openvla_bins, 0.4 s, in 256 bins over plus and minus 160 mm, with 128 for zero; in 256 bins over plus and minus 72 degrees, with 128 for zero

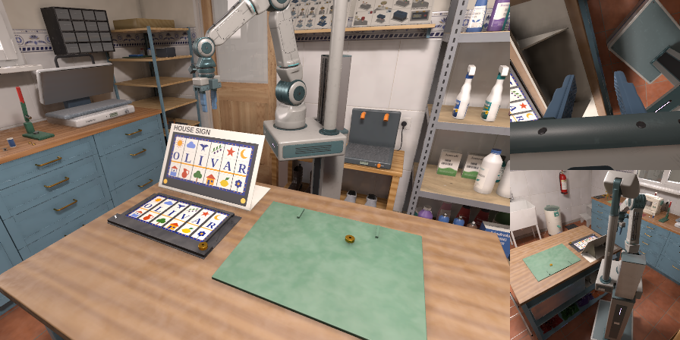R -185 -255 1128, 3 90 43, 58 -36 73, 44. Base. Camera 531, -3 -90 -43

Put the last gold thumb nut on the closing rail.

128 128 127 128 128 128 103 154 131 152
